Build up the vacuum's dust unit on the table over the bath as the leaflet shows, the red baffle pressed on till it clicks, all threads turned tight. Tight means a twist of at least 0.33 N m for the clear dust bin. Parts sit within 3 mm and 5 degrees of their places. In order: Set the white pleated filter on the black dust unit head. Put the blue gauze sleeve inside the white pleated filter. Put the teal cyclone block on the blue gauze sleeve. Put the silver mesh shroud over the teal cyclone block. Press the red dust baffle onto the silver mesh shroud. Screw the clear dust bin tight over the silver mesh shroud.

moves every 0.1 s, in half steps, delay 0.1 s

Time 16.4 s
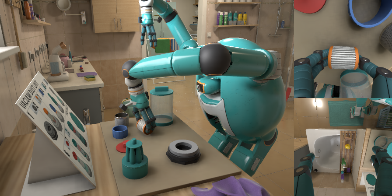C517 R500517560499600500538501408126t500425646i512574647m488574647e537482621 L495591461518598511447500585052t500536645i512466647m488466646e544520411

Lt500502500i500498500m500498500
Lt500503500i500497500m500497500
Lt500504500i500496500m500496500
Lt500510500i500490500m500489500
hold
Lt500506500i500493500m500493500
hold
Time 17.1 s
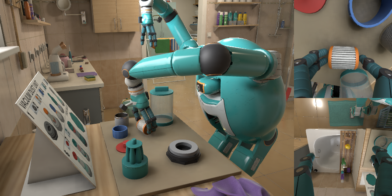C517 R500517560499600500538501408126t500425646i512574647m488574647e537482621 L495591461518598511447500585073t500546645i512456647m488456647e544520411

L500498500
L500488500
L500476500
L500462500
L500452500502498499500
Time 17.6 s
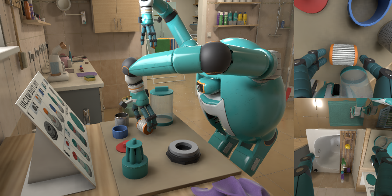C517 R500517560499600500538501408126t500425646i512574647m488574647e537482621 L495587460518598511447500585075t500547646i512455647m488455647e544519411

L500462500506488498500
L500480497510476497500
L502486493515466496500
L504484492516458495500
L504484489518456497500
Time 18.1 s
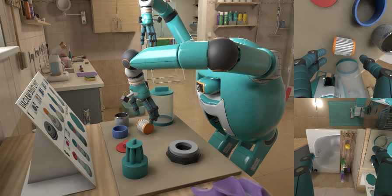C517 R500517560499600500538501408126t500425646i512574647m488574647e537482621 L495579460517596523431494572075t500547646i512455647m488454647e548516408

L508488487519456496500
L508490484519456496500e541498462
L510494483518456494500
L511496482518456494500
L511498482519456496500
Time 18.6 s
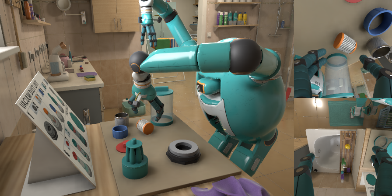C517 R500517560499600500538500408126t500425646i512574647m488574647e537482621 L497576457506590544407489536075t500547646i512455647m488454647e558517398

L511500482518456497500
L512504483518456497500
L512506483519456496500
L512508483519456496500
L511510484519456496500
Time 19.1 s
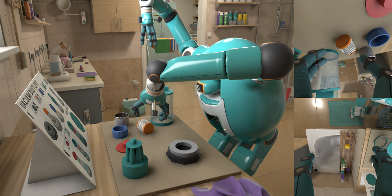C517 R500517560499600500538500408126t500425646i512574647m488574647e537482621 L499577453489582557401489498075t500547646i512455647m488454647e573519388

L511512484519456496500
L509512486516456495500
L509512488516458495500
L507512492515466496500e534494492
L505510494510476497500
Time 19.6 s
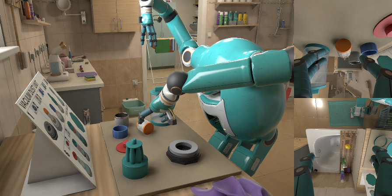C517 R500517560499600500538500408126t500425646i512574647m488574647e537482621 L502580449468573561410497456075t500547646i512455647m488454647e586520383

L502504499504488499500
hold
hold
hold
L493512510t500499500i500501500m500501500
L487528522t500494500i500504500m500504500
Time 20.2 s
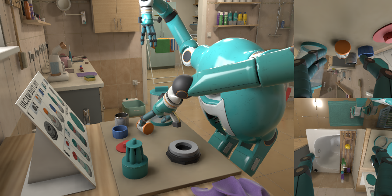C517 R500517560499600500538501408126t500425646i512574647m488574647e537482621 L502581449462570560416500446075t500547646i512455647m488454647e589519383

L481540532t500497500i500503500
L481542534t500496500i500504500m500504500
L486532525t500489499i500509500m500509500
L492518513t500497500i500502500m500502500
L496506505t500502500m500499500
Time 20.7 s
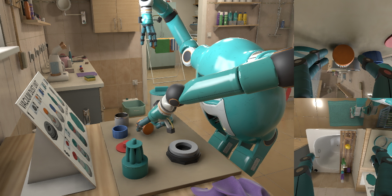C517 R500517560499600500538501408126t500425646i512574647m488574647e537482621 L498590456462571560415500447064t500540645i512460647m488460647e580522385

Li500497500
Lt500503500
hold
Lt500496500i500504500m500504500
Lt500495500i500505500m500505500
Lt500495500i500505500m500505500
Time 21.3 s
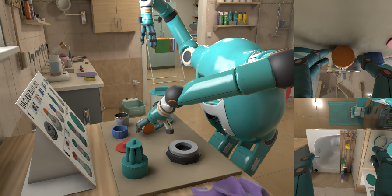C517 R500517560499600500538501408126t500425646i512574647m488574647e537482621 L497591457462571560416500446062t500540645i512461647m488461647e579523385

Lt500495500i500505500m500505500
Lt500495500i500505500m500505500
Lt500495500i500505500m500505500
Lt500495500i500505500m500505500
Lt500495500i500505500m500505500
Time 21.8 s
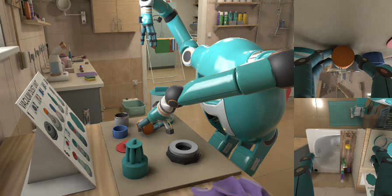C517 R500517560499600500538501408126t500425646i512574647m488574647e537482621 L497591457462571560416500446048t500533646i512468647m488468647e579523385

Lt500500499i500501500m500505500
Lt500496499i500503499m500503499
Lt500487497i500509498m500508498
Lt500478494i500515496m500514496
L500498500500502500500t500477493i500517496m500516496
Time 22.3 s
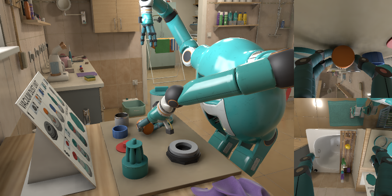C517 R500517560499600500538501408126t500425646i512574647m488574647e537482621 L497591457462571560416500446044t500531645i512470647m488471646e579523385

L502488499499502498500t500478493i500518496m500517496
L500478497494502499500i500518495
L504466495485504496500
L508462491472508493500
L510460487467510492500
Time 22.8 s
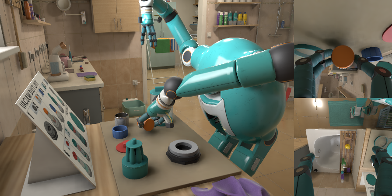C517 R500517560499600500538501408126t500425646i512574647m488574647e537482621 L498585455465576555414497449042t500530645i512470646m488471646e579519386

L511464482467512492500
L513468478468510491500
L516472475468510491500e493458518
L518474474467510492500
L518476474467510492500
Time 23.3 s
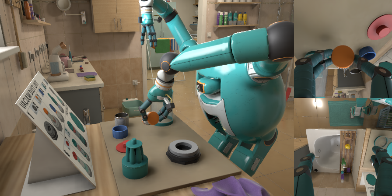C517 R500516560499600500538501408126t500425646i512574647m488574647e537482621 L502577449476592532409490460042t500530645i512470646m488471646e577507390

L520480473467510492500
L521482472467510492500
L521484472466510491500
L521488472466510491500
L522490469467512492500
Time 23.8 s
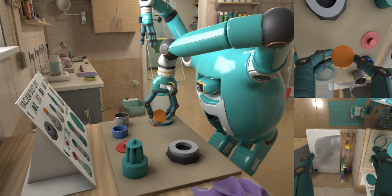C517 R500517560499600500538501408126t500425646i512574647m488574647e537482621 L508572441485599504405487473042t500530645i512470646m488471646e576500394

L522490469468510491500
L522492469468510491500
L523494470467510492500e492478519
L524498469467510492500
L523498468467510492500
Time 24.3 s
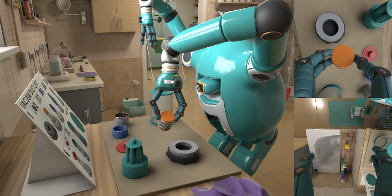C517 R500517560499600500538501408126t500425646i512574647m488574647e537482621 L515570431492596475402488486042t500530645i512470646m488471646e574495397

L522500469467510492500
L523504468467510492500
L523506468467510492500
L523510468467510492500
L522512469467510492500
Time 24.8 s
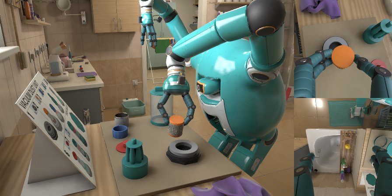C517 R500517560499600500538501408126t500425646i512574647m488574647e537482621 L521570422495585447400493499042t500530645i512470646m488471646e571492401

L521514472468510491500e476496518
L516514478475508494500
L511510484482506496500
hold
hold
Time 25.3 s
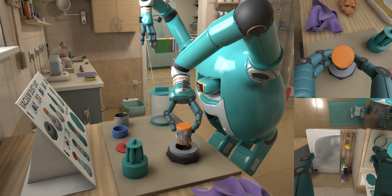C517 R500517560499600500538501408126t500425646i512574647m488574647e537482621 L525573416495572430400500507042t500530645i512470646m488471646e566492404

hold
hold
L501504502502500499500
L501508502503500498500
L500510500503500498500
L500510500
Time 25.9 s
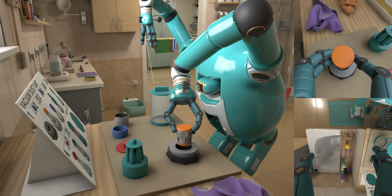C517 R500517560499600500538501408126t500425646i512574647m488574647e537482621 L526574416496572431400501507042t500530645i512470646m488471646e565493404

L500512500
L500512500
L500512500
L500512500
L500512500
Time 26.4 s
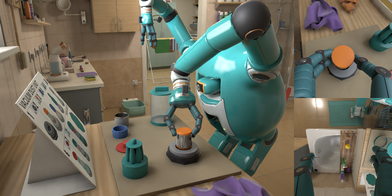C517 R500517560499600500538501408126t500425646i512574647m488574647e537482621 L526577415496572431400501507042t500530645i512470646m488471646e564494404

L500512500
L500512500
L500512500
L500510500
L500510500
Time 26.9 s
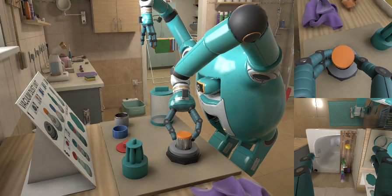C517 R500517560499600500538501408126t500425646i512574647m488574647e537482621 L526581416496572431400501507042t500530645i512470646m488471646e562496404

L500512500
L500512500
L500510500
L500510500
hold
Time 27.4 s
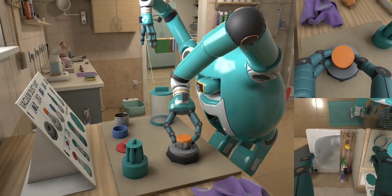C517 R500517560499600500538501408126t500425646i512574647m488574647e537482621 L526583416496572431400501507042t500530645i512470646m488471646e561498404

L500500500
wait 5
L500502500t500485496i500513497m500512497
Lt500495499i500504499m500504499
Lt500501500i500499500m500499500
L500500500t500502500i500498500m500498500
L500498500t500503500i500497500m500497500
L500492500t500504500i500496500m500495500
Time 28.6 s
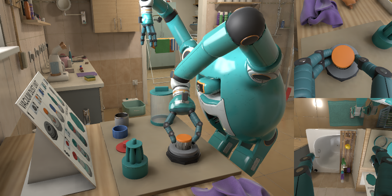C517 R500517560499600500538501408126t500425646i512574647m488574647e537482621 L526583416496572431400501507046t500532645i512468646m488469646e561498404

L500474500t500512500i500488500m500488500
L497456502503500500500i500490500
L482452513512500499500t500507500i500493500m500493500
L462458526523500498500
L438472541529500498500
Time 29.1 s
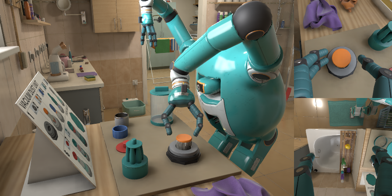C517 R500516560499600500538501408126t500425646i512574647m488574647e537482621 L524575417496575434400501507068t500543645i512458647m488458647e565494403

L421484554529500498500
L413494560528500497500e455506534
L411500561529500498500e452512536
L414504562529502498500e452520533
L414508559529502498500e449528536
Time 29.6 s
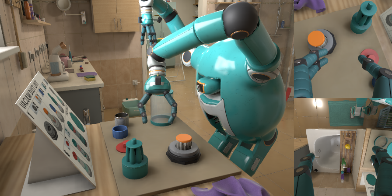C517 R500517560499600500538501408126t500425646i512574647m488574647e537482621 L506571429498589454400501507069t500543645i512457647m488458647e557495409

L414512559529500498500e450532537
L414514559529500498500
L414516559530500500500
L419522555530500500500
L438526541527500500500
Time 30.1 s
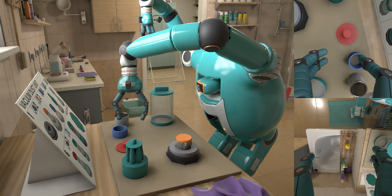C517 R500517560499600500538501408126t500425646i512574647m488574647e537482621 L480575448500598482400501508069t500543645i512457647m488458647e543505420

L461524524526502501500
L482514509516500501500
L494506502506500501500
hold
hold
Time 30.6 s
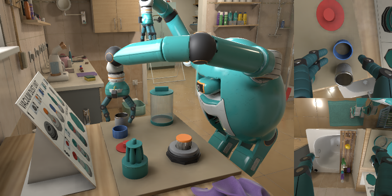C517 R500516560499600500538501408126t500425646i512574647m488574647e537482621 L470580455500600500400500508069t500543645i512457647m488458647e538513424

L500516500
L501532502
L501548502
L500550500
L500538500
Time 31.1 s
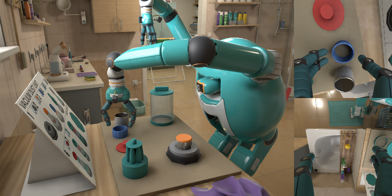C517 R500517560499600500538501408126t500425646i512574647m488574647e537482621 L470586455500600500400500508069t500543645i512457647m488458647e537516423

L500520500
L500508500
hold
hold
Lt500495500i500504500m500504500
Li500505500m500505500
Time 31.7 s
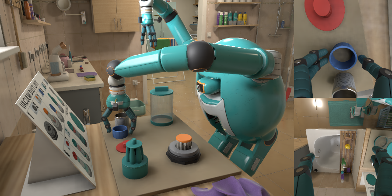C517 R500517560499600500538501408126t500425646i512574647m488574647e537482621 L470592455500600500400500508069t500543645i512457647m488458647e536519423

Lt500495500i500505500m500505500
Lt500495500i500505500m500505500
Lt500495500i500505500m500505500
Lt500495500i500505500m500505500
Lt500495500i500505500m500505500
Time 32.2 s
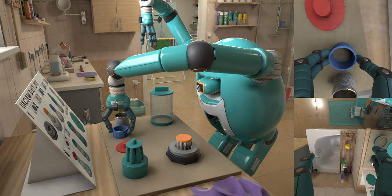C517 R500517560499600500538501408126t500425646i512574647m488574647e537482621 L470592455500600500400500508055t500536645i512464647m488464647e536519423

Lt500498500i500502500m500502500
Lt500492498i500506499m500505499
Lt500486497i500510498m500510498
L502496499t500485497i500511498m500511498
L508476494t500485497i500512498m500512498
L519456486501500502500
L540448470
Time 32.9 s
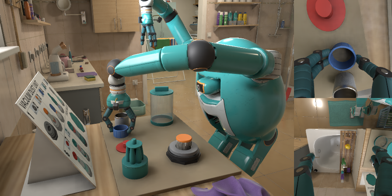C517 R500517560499600500538501408126t500425646i512574647m488574647e537482621 L471590454500600500400500508051t500534645i512466646m488466646e537518422

L560452453e552456439
L569460446e562458436
L574466445
L575470444
L577476442
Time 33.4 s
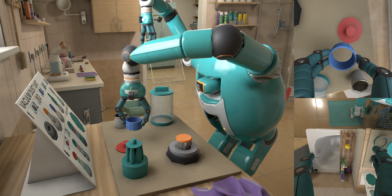C517 R500516560499600500538500408126t500425646i512574647m488574647e537481622 L484578444499600500400499508051t500534645i512466646m488466646e552507407

L576474441
L576476441
L577478442
L577482442
L576486441
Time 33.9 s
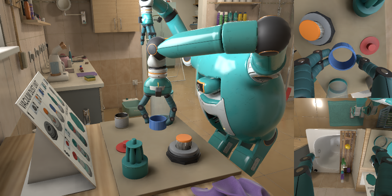C517 R500517560499600500538500408126t500425646i512574647m488574647e537481622 L505572429499600500400499508051t500534645i512466646m488466646e574504392

L574490442
L558500457
L538508471
L518508487
L505502496
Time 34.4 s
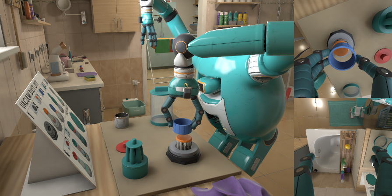C517 R500516560499600500538500408126t500425646i512574647m488574647e537481622 L525570415499600500400499508051t500534645i512466646m488466646e594506385

hold
hold
L500506500
L500512500
L500518500e497498502
L500520500
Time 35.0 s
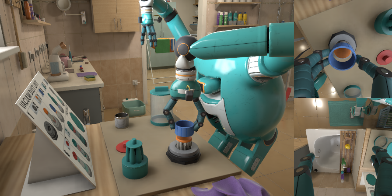C517 R500517560499600500538501408126t500425646i512574647m488574647e537481621 L525571414499600500400499508051t500534645i512466646m488466646e594506385

L500520500
L500522500
L500534500
L500544500
L500536500
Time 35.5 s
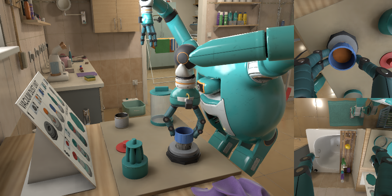C517 R500516560499600500538501408126t500425646i512574647m488574647e537482621 L525578414500600500400499508051t500534645i512466646m488466646e594507385

L499518498
L500506500
L500502500
hold
hold
Lt500493499i500506499m500506499
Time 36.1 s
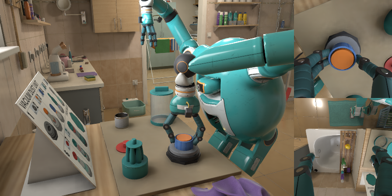C517 R500517560499600500538501408126t500425646i512574647m488574647e537482621 L525583414500600500400500508052t500534645i512465646m488466646e593509385

L500504500t500501500i500500501m500501500
Lt500501500i500498500m500498500
L499502498t500502500i500497500m500497500
L499498498t500503500i500496500m500496500
L500492500t500508500i500493500m500492500
L500472500t500516500i500485500m500485500
L497452500i500488500
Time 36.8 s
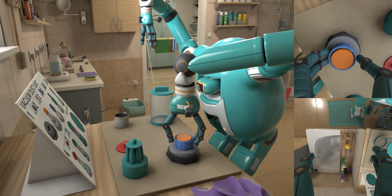C517 R500517560499600500538501408126t500425646i512574647m488574647e537482621 L525582414500600500400500508064t500541645i512459647m488460647e593509385

L480448490
L459454478
L434458469e453484518
L420458463
L412458459499500498500
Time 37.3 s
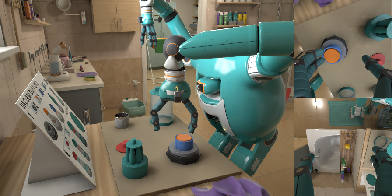C517 R500517560499600500538501408126t500425646i512574647m488574647e537482621 L515569409500600501400500508086t500552645i512449647m488449646e588505387

L410462457
L408468454
L412474456
L429488466
L453504478
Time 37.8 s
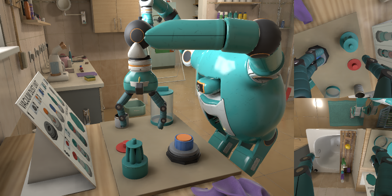C517 R500517560499600500538501408126t500425646i512574647m488574647e537482621 L491560397501600501400501508087t500553645i512449647m488449646e567506395

L478508487
hold
hold
hold
L500528503
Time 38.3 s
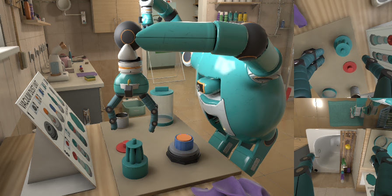C517 R500517560499600500538501408126t500425646i512574647m488574647e537482621 L487561395500600500400500508087t500553645i512449647m488449646e561507399

L501558504e506516491
L500584503e500524490
L498592501498500501500
L500590500
L502578499
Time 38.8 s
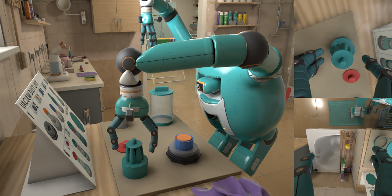C517 R500516560499600500538501408126t500425646i512574647m488574647e537481622 L487579395500600499400500508087t500553645i512449647m488449646e561512397

L498550501
L500530500
L500512500
L500504500
hold
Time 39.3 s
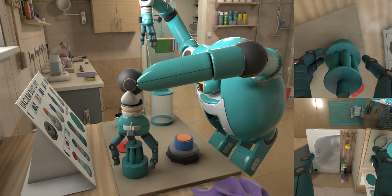C517 R500517560499600500538501408126t500425646i512574647m488574647e537481622 L487589395500600500400500508087t500553645i512449647m488449646e561518396

hold
Lt500493500i500504500m500505500
hold
Li500504500m500505500
Lt500498500i500505500m500505500
Lm500505500
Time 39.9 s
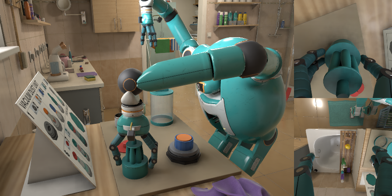C517 R500517560499600500538501408126t500425646i512574647m488574647e537481622 L487589396500600500400500508076t500546645i512453647m488453646e561518396

Li500505500m500505500
Lt500498500i500505500m500505500
Lt500497500i500505500m500500501
Lt500501500i500500499m500501500
Lt500493500i500504500m500506500
Lt500486499i500510499m500512499
Lt500481498i500514499m500514499
L500496500m500514498
L504472502t500481497i500516498m500516498
L511446504
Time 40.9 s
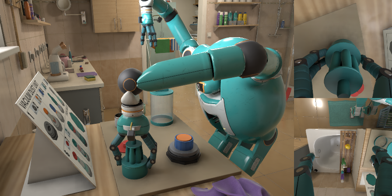C517 R500517560499600500538501408126t500425646i512574647m488574647e537481622 L487589396500600500400500508069t500544645i512459647m488459647e561518396

L531432514
L551432524
L568440531
L579452536502500499500e568464477
L584464539e572470479
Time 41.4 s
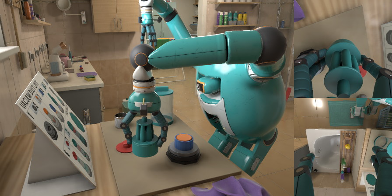C517 R500517560499600500538501408126t500425646i512574647m488574647e537481622 L497573400499600499400500508068t500544645i512459647m488459647e571509392

L586472541
L587478543
L586488541
L566500531
L542510519
